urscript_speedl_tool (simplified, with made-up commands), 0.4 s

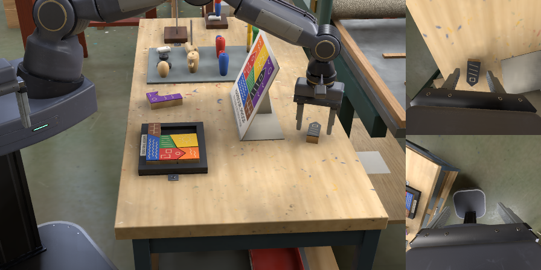R -375 515 804, 0 100 0, -79 0 -61, 110. L 274 712 1128, 0 100 0, -96 0 29, 63. Base. Camera 743, 0 55 84, 100 0 0

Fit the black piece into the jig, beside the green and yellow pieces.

right: speedl(in_tool([0.000, 0.000, 0.000, 0.00, 0.00, 0.00]), a=5)
right: rq_move(0)
left: speedl(in_tool([-0.001, 0.001, 0.000, 0.00, 0.00, 0.00]), a=5)
left: rq_move(197)
set_base([0.000, 0.000, 0.000])
